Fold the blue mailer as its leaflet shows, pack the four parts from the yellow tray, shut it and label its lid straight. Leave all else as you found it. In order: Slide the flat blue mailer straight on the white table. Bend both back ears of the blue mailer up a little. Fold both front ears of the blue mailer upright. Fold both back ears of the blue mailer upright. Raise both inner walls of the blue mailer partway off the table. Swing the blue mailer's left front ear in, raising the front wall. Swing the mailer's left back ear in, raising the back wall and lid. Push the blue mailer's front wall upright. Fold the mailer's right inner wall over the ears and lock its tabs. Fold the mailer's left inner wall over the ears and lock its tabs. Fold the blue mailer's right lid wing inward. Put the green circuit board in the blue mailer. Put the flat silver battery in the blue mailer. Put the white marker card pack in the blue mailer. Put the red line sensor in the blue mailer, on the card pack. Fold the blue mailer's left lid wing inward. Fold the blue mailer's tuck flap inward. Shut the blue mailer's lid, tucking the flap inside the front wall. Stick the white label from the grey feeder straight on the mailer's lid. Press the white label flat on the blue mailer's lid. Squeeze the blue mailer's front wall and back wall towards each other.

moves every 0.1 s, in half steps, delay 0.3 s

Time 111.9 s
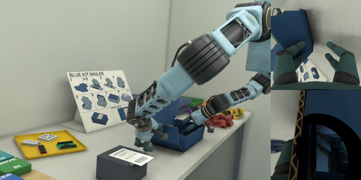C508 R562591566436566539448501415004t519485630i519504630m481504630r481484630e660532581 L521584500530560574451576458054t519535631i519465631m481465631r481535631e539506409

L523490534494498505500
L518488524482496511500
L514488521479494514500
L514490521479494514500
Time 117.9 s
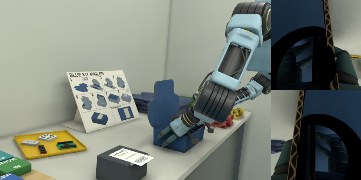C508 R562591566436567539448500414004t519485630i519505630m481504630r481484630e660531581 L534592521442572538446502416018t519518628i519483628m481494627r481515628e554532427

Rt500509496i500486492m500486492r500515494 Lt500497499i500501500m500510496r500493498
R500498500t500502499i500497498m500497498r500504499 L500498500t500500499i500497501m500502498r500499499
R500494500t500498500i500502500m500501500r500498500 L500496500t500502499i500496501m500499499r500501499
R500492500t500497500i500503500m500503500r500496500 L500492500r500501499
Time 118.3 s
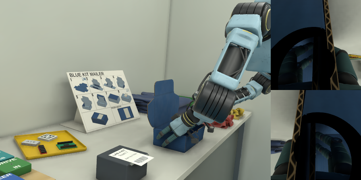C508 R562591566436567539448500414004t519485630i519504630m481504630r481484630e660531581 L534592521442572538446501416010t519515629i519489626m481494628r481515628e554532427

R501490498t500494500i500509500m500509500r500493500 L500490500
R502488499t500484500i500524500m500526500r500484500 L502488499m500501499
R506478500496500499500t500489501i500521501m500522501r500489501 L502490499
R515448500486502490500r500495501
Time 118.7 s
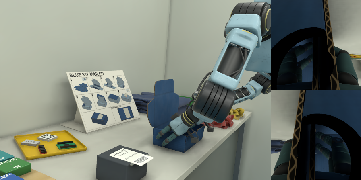C508 R562590566436567539448500414010t519482630i519508630m481507630r481481630e660531581 L534591521442572538446501416015t519517628i519486627m481492628r481517628e554532427

R524420503474502482500m500505500 Lm500502499
R532412512465502477500
R538420526460500480500
R542440542458500485500
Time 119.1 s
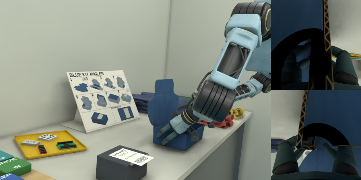C508 R563584566438570536448498415043t519470631i519529631m481529631r481470631e661530583 L534589521443572538446502416016t519517628i519486627m481492628r481517628e553532427

R544454555457498491500r500499500 Lm500503498
R545468564456498495500
R544474570455498497500
R537480570453500496500 Lr500499500
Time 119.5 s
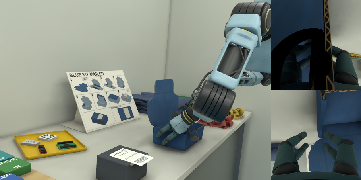C508 R570572570447583519446484417044t519470631i519530631m481530631r481471631e666522592 L534589521442572538446502416016t519517628i519486627m481492628r481517628e553532427

R527482569453500496500 Lt500499501
R509486567452500498500
R488492565454500499500 Lt500499500
R466500563454500499500 Lr500498500
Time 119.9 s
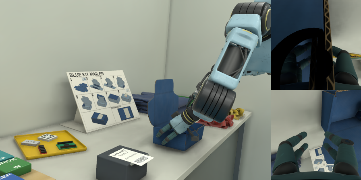C508 R577568581449586496447465423044t519470631i519530631m481530631r481470631e677508599 L534589521442572538446501416016t519518628i519486627m481493627r481517628e553532427

R448504560454500499500 Lm500503499
R439508555454500499500 Lr500498499
R436508554454500499500
R436510552456500499500
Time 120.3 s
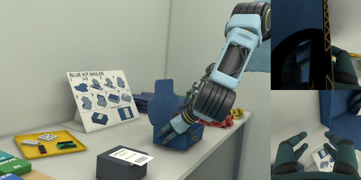C508 R575567592450582473446446435044t519470631i519530631m481530631r481470631e677504602 L534589521442572538446501416016t519517628i519486627m481493627r481517628e553532427

R442508545461500499500
R462506528475500499500
R482502511 Lt500499499
R498500501498502499500
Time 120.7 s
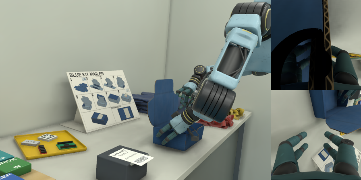C508 R564569601451572451446431452044t519470631i519530631m481530631r481470631e662511601 L534589521442572538446501416016t519517628i519486627m481493627r481517628e553532427

R502500499
hold
Lr500498499
Lm500504499
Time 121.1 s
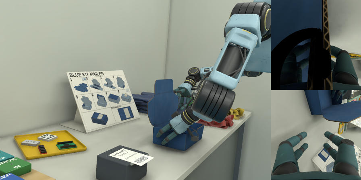C508 R560569604452568445446427458044t519470631i519530631m481530631r481470631e652513599 L534589521442572538446501416015t519517628i519486627m481493627r481517628e554532427

hold
hold
L501498496
hold
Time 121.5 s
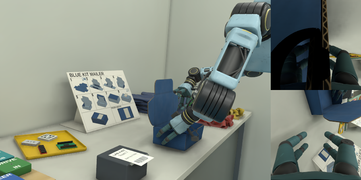C508 R560570604451568445445427458044t519470631i519530631m481530631r481470631e653513599 L534590521442572538446501416015t519517628i519486627m481493627r481517628e554532427

hold
hold
R491500489500498500500 L502502494505494512500t500507503i500497504m500494503r500506503
R481502480 L503506489510490522500m500493503r500507503
R473506471500496500500 L503510489510490522500r500506503
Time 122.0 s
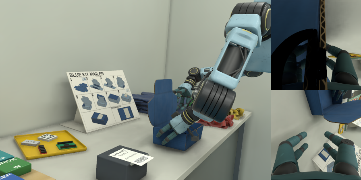C508 R560570604451568445445427458044t519470631i519530631m481530631r481470631e653513599 L534589521442572538446501416015t519517628i519486627m481494628r481517628e553532427

R472506468500496500500 L504514493t500502501i500502501
R472506468500496500500 L501516496i500504501m500498501
R471506470500496500500e472500496 L501520496i500504500
R471506470502496501500 Li500505500
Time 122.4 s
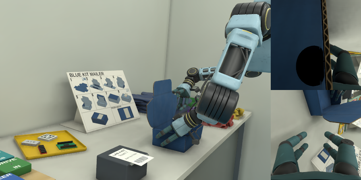C508 R557570601452568445446427458044t519470631i519530631m481530631r481470631e650513599 L534590520435565538450500414025t519523630i519483631m481488630r481523630e556533427

R475506472502496501500 Li500505500
R503502470 L497514497i500505500
R532496470 Li500505500
R550494471500502500500 Li500505500
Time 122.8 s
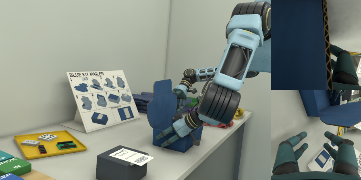C508 R553571596454568443447427456044t519470631i519530631m481530631r481470631e646514598 L535591520436567537450500413021t519524631i519487631m481486631r481524631e557533427

R549492471500506500500 Lt500499500i500502499m500501499r500498499
R542494465501514498500 Lt500491498i500512494m500513495r500486496
R538494459501520498500 Lt500484494i500523486m500524488r500475490
R532494451501524498500 Lt500481492i500529481m500528484r500471486
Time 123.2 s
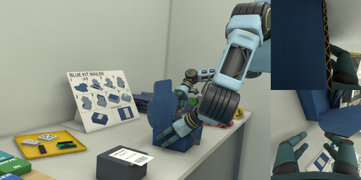C508 R556571592454569444447428455044t519470631i519530631m481530631r481470631e651515598 L535591520436568537450500413016t519524631i519492632m481486631r481524631e557533427

R526494447501526498500 Lm500523486r500477489
R517494445502526499500
R509496444502526499500i500502501 Lt500489495
R499496443502524501500i500503501
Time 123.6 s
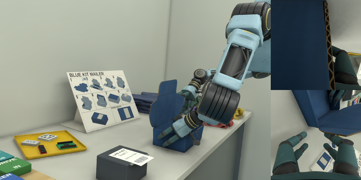C508 R562571586449569450442429461043t519470631i519529631m481530631r481470631e663514599 L535591520437568538449501414004t519515628i519495630m481494628r481514628e556533427

R492498445500524500500
R484496449500524500500i500504501
R480498454502522499500
R483498468502516501500i500504500e491508495
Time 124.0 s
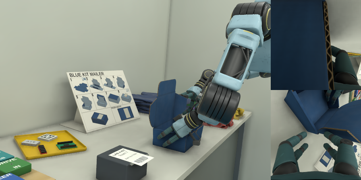C508 R564570577442571459436430469043t519470631i519528631m481530631r481470631e670512599 L535591520437568538449501414004t519515628i519495630m481495628r481514629e556533427

hold
hold
hold
hold
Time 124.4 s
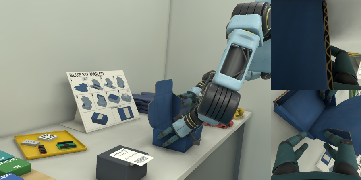C508 R562570570437571468432430478044t519470631i519530631m481530631r481470631e670514598 L535591520437568537450501413004t519515628i519495630m481495628r481515629e556533427

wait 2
R497498497
hold
Ri500502500
hold
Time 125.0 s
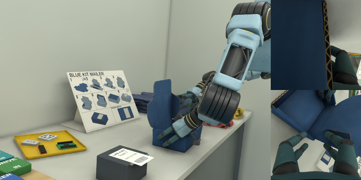C508 R561570569437571468432430478045t519470631i519531631m481530631r481470631e670514598 L535591520437568537450501413004t519515628i519495630m481495628r481515629e557533427

hold
R516498536t500505500i500496500m500495500r500505500 L497508497t500494498i500514492m500511494r500488495
R537494572 L497506497t500499500i500499500m500500499r500499500
R559492589507494498500t500505500i500495500m500495500r500505500 L497502497t500502500i500498500m500498500r500502500
R572492572514488496500t500504500i500496500m500496500r500504500 L496500499t500504500i500496500m500496500r500504500
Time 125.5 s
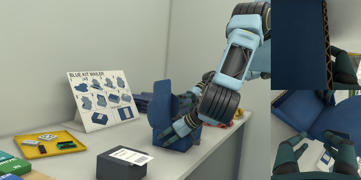C508 R561570569437571468432430478044t519470631i519530631m481530631r481470631e669514598 L535591520437568537450501413004t519515628i519495630m481495628r481515629e557533427

R576494532523478494500t500507498i500490498m500490498r500511497 L496498499t500512501i500484500m500483501r500511501
R575496494527474494500t500501500i500498500m500499500r500502500 L499490498505500506500t500525502i500467500m500469502r500525501
R571498467531470493500 L502460494500500492500t500521502m500472502r500520501
R568498456531470493500 L505428489495500475500t500511501i500481500m500481501r500514501
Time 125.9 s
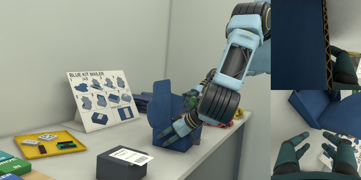C508 R571569583439573469432432472032t519476631i519525631m481524631r481476631e676507600 L535591520435567537450500413011t519518628i519491630m481491629r481518629e557533427

R567498451531468493500 L507412483490500464500t500503500
R567500451531468493500 L504416478487502460500t500501500
R568500454531468493500 L499436475485504460500m500498500
R568500454531468493500 L497454470483504459500i500499500
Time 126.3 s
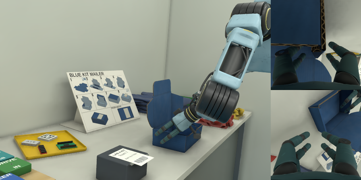C508 R583568578447580474437441450030t519477631i519523631m481523631r481478631e684501601 L535583519441572536451503413063t519540631i519461631m481462631r481539631e555532425

R566500453531470493500 L494472465482504457500
R564500455530472492500 L491480462480504456500
R545500468521480494500 L489486459479504458500
L489490459479504458500
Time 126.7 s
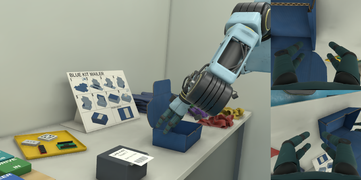C508 R595568571454587480446455429030t519477631i519523631m481523631r481477631e689496600 L535573514460587530451507413065t519541631i519460631m481459631r481540631e548526422

L488492459479504458500
L489492461481504461500
L492494472486504471500
L498496485
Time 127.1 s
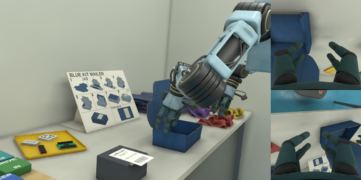C508 R602568566459590486453466419030t519477631i519523631m481523631r481477631e692493600 L534572507483597520451509413065t519541631i519459631m481459631r481541631e543521420

hold
hold
hold
hold
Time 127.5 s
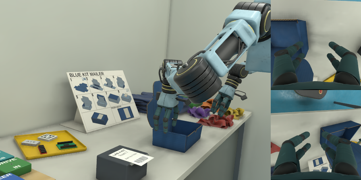C508 R602568566459590485453466419030t519477631i519523631m481523631r481477631e692493600 L533571503499599513451511414065t519541631i519459631m481459631r481541631e540518420

hold
R502500499
R503500497
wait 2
R502500499
hold
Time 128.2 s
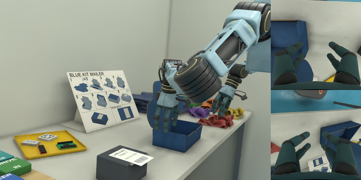C508 R602568566459590485453465419030t519477631i519523631m481523631r481477631e692493600 L533571503499599512450510414065t519541631i519459631m481459631r481541631e540518420

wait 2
L502498499500498500500 B500501499
R502498501500498500500 B500502498
R499498502 L505500497 B500503496
R499498504 L505500497502498501500 B500504495
R498500506502498501500 L507500498 B500505494
